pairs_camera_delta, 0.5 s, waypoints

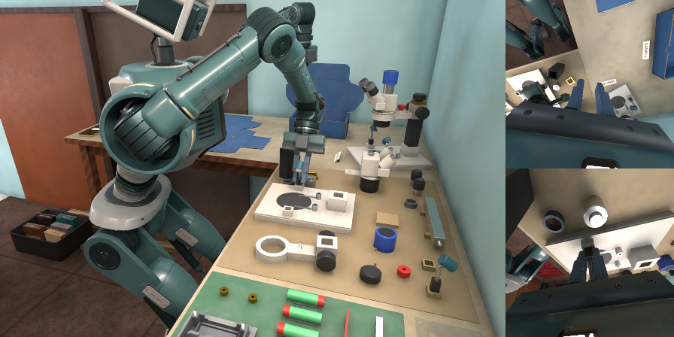R 128 27 953, -13 99 -1, 95 12 -29, 13. L 144 -257 1096, 1 91 42, 73 -29 62, 22. Base. Camera 472, -1 -91 -41

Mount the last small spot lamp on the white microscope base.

R: position x=+0 y=-1 z=+0 grip=+16 | base forward=+0 left=+0 turn_left=+0.0
